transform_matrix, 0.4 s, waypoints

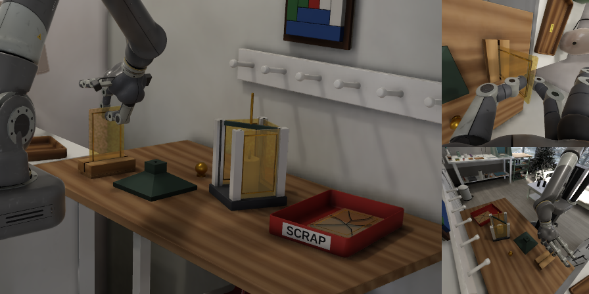R 542 361 150, 3 58 -82, 4 82 58, 0, tips 0 11 166, 30 124 158, 0 27 181, -30 125 157. Camera -472 -1190 561, 65 72 -25, 75 -66 4
matrix: -0.999 0.038 0.028 0.542 0.047 0.815 0.578 0.361 -0.001 0.578 -0.816 0.150; gripper: 0.000; thumb: 0.000 0.011 0.166; index: 0.030 0.124 0.158; middle: 0.000 0.027 0.181; ring: -0.030 0.125 0.157

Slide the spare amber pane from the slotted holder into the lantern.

matrix: -0.999 0.041 0.032 0.543 0.052 0.815 0.578 0.357 -0.002 0.579 -0.816 0.181; thumb: 0.000 0.023 0.156; index: 0.030 0.125 0.157; middle: 0.000 0.007 0.175; ring: -0.030 0.124 0.156
